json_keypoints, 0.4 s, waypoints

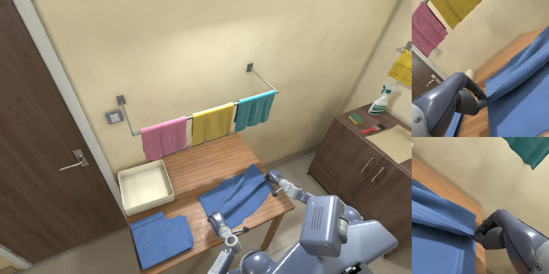R 571 -258 833, 50 0 -87, 87 0 50, 0, tips 15 42 125, 22 54 127, 3 50 125, -12 47 121, -28 49 110. L 462 171 849, 50 0 -87, -87 0 -50, 0, tips 16 -36 125, 21 -51 126, 9 -51 126, -12 -47 122, -28 -49 109. Base. Camera -81 491 2159, 63 -30 -72, -43 -90 0
{"right": {"points": [511.3, -257.8, 937.3, 562.3, -257.5, 828.3, 579.7, -257.5, 838.2], "thumb": [15.3, 41.8, 124.5], "index": [21.9, 53.7, 126.6], "middle": [2.7, 49.6, 125.1], "ring": [-12.5, 46.8, 121.4], "little": [-27.8, 48.8, 109.6]}, "left": {"points": [401.7, 170.8, 952.6, 452.9, 170.6, 843.6, 470.2, 170.6, 853.6], "thumb": [15.7, -36.4, 124.8], "index": [21.0, -50.8, 125.8], "middle": [8.6, -51.0, 126.3], "ring": [-12.4, -47.0, 122.0], "little": [-27.7, -48.8, 108.8]}, "base": [0.0, 0.0, 0.000]}

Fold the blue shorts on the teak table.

{"right": {"points": [511.6, -257.0, 935.8, 561.0, -257.4, 826.0, 578.5, -257.5, 835.6], "thumb": [20.5, 78.9, 103.5], "index": [19.0, 28.6, 114.6], "middle": [4.7, 40.4, 119.4], "ring": [-12.5, 47.2, 121.1], "little": [-27.8, 49.7, 109.5]}, "left": {"points": [399.3, 170.4, 949.0, 450.6, 170.5, 840.0, 467.9, 170.4, 850.0], "thumb": [20.6, -76.3, 103.4], "index": [18.7, -27.1, 113.6], "middle": [4.7, -38.3, 119.0], "ring": [-12.4, -46.9, 122.0], "little": [-27.5, -48.7, 108.7]}, "base": [-0.3, 0.0, 0.000]}
